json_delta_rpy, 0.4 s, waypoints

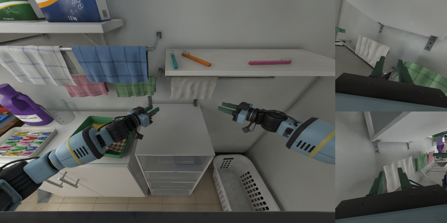R 607 -292 1011, 69 69 -21, -71 70 -4, 35. L 585 72 1015, 80 -57 -17, 55 82 -15, 34. Base. Head 0 43. Camera 152 0 1398, 73 0 -68, 0 -100 0

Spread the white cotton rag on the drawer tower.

{"right": {"position": {"x": 53.7, "y": 16.7, "z": 2.3}, "rotation": {"roll": 4.8, "pitch": -1.4, "yaw": 4.3}}, "left": {"position": {"x": 77.8, "y": -66.3, "z": -10.1}, "rotation": {"roll": 6.3, "pitch": -6.6, "yaw": -11.2}}, "base": {"forward": 0.0, "left": 0.1, "turn_left": 0.0}, "head": {"pan": -0.1, "tilt": 0.0}}
